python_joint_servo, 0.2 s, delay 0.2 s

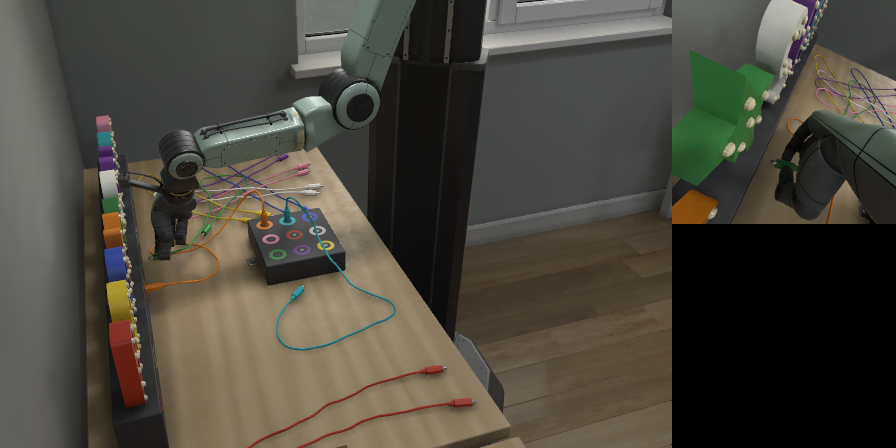R joints 50 16 72 -19 -81 107, 393 -453 47, 40 -2 -92, -81 -48 -34, 0, tips 18 42 128, 25 68 130, 8 55 75, -13 52 67. Torso joints 790. Base. Camera 1377 190 840, -81 -22 -53, -26 97 -1
arm.servo_j([0.874, 0.276, 1.263, -0.333, -1.417, 1.871])
arm.gripper.move(0.000)
arm.move_thumb(0.018, 0.042, 0.128)
arm.move_index(0.025, 0.068, 0.130)
arm.move_middle(0.008, 0.055, 0.075)
arm.move_ring(-0.013, 0.052, 0.067)
torso.move(0.790)
base.move(0.000, 0.000, 0.000)

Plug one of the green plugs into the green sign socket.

arm.servo_j([0.855, 0.338, 1.176, -0.346, -1.467, 2.038])
arm.move_thumb(0.021, 0.049, 0.125)
arm.move_index(0.026, 0.060, 0.126)
arm.move_middle(0.008, 0.055, 0.076)
arm.move_ring(-0.013, 0.051, 0.067)
